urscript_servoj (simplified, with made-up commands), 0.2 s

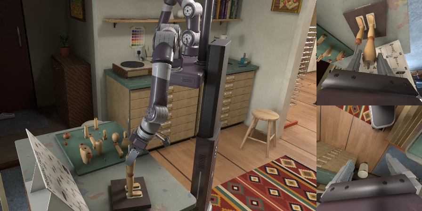R joints 20 5 34 123 0 19 -20, 305 -276 359, 0 0 -100, 0 100 0, 94. L joints 105 61 20 70 44 38 -130, 33 657 207, 42 10 -90, -21 98 1, 46. Torso joints 978. Base. Camera -376 1427 799, 34 -86 -39, -92 -38 4
right: servoj([0.3495, 0.0811, 0.5853, 2.1388, 0.0054, 0.3354, -0.3545])
right: rq_move(0)
left: servoj([1.8330, 1.0652, 0.3537, 1.2235, 0.7676, 0.6649, -2.2708])
left: rq_move(131)
set_torso([0.978])
set_base([0.000, 0.000, 0.0000])

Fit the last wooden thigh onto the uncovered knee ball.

right: servoj([0.3503, 0.0813, 0.5852, 2.1384, 0.0058, 0.3356, -0.3556])
left: servoj([1.8333, 1.0648, 0.3543, 1.2237, 0.7685, 0.6646, -2.2724])
left: rq_move(112)
set_base([0.000, 0.000, -0.0002])
